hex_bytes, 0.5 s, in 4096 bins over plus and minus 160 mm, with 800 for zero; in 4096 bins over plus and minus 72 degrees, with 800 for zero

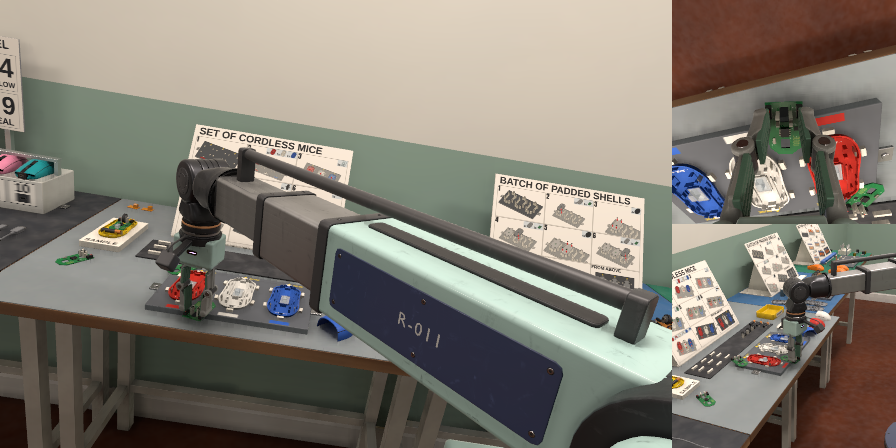R -180 439 723, 0 100 0, -97 0 23, 27. Camera 1275, 5 33 94, 99 -16 0

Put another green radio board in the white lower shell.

7FF8017A3800800800EE1
